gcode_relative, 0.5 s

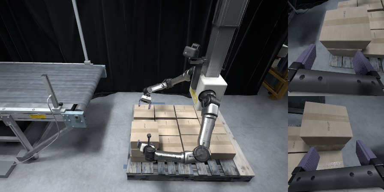R 523 -66 584, 17 84 -51, 94 2 34, 94. L 516 382 584, 20 -84 -51, -94 -2 -33, 94. Base. Camera 532 1148 1621, 0 -80 -60, -100 -1 2

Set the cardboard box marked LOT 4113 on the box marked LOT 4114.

M2
